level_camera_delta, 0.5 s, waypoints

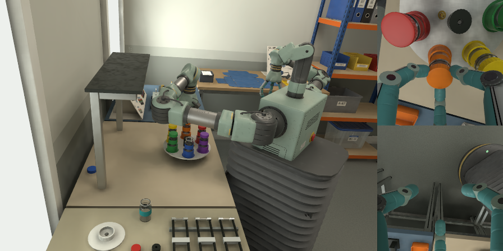R 516 532 1542, 0 100 0, -29 0 -96, 73, tips 0 -44 146, 39 22 146, -38 22 146. L 35 586 1237, 0 100 0, -53 0 -85, 32, tips 0 24 145, 22 -13 145, -19 -11 146. Base. Camera 1539, 3 44 90, 100 -7 0

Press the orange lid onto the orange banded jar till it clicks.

R500500500500500500501t500499500i501501500m500500500 L501503499500500500486t500500501i499500500m501500500 B500500500
